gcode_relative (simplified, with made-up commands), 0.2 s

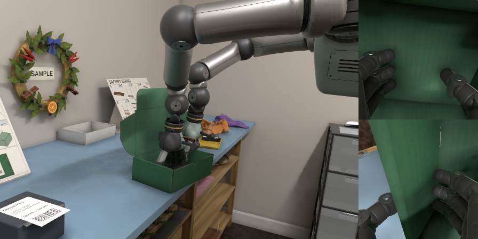R 513 -87 40, 13 -7 -99, 21 98 -4, 35, tips 0 -26 144, 23 29 146, 0 27 147, -23 27 147. L 523 48 21, 6 -3 -100, 17 98 -2, 59, tips 0 39 144, 23 -38 147, 0 -38 146, -23 -37 147. Base. Camera 115 974 391, 38 -91 -18, -91 -40 8

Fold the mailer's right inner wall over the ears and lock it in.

T1 G91 G1 X0.1 Y-0.3 Z-0.4 A-0.3 B0.2 C0.0 S18.5
T1 M100 (thumb) 0.0 0.9 0.0
T1 M100 (index) 0.0 -1.0 0.0
T1 M100 (middle) 0.0 -1.4 0.0
T1 M100 (ring) 0.0 -1.1 0.0
T2 G91 G1 X0.0 Y0.5 Z0.0 A0.0 B0.0 C0.0 S60.0
